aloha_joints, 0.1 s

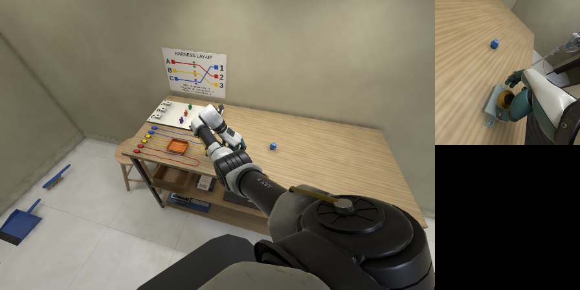R joints 46 7 36 -23 -107 130, 494 -395 60, 0 0 -100, -75 -67 0, 66, tips 15 6 124, 24 87 125, 6 87 125, -10 40 66, -22 39 60. Torso joints 433. Base. Head -31 48. Camera 61 -45 713, 56 -34 -75, -52 -85 0
[0.801, 0.126, 0.636, -0.401, -1.869, 2.270, 0.68, 0.015, 0.006, 0.124, 0.024, 0.087, 0.125, 0.006, 0.087, 0.125, -0.010, 0.040, 0.066, -0.022, 0.039, 0.060, 0.433, 0.000, 0.000, 0.000, -0.546, 0.845]

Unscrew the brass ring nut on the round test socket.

[0.809, 0.126, 0.619, -0.395, -1.864, 2.282, 0.69, 0.015, 0.006, 0.124, 0.024, 0.088, 0.125, 0.006, 0.087, 0.125, -0.010, 0.040, 0.067, -0.021, 0.039, 0.059, 0.433, 0.000, 0.000, 0.000, -0.544, 0.846]
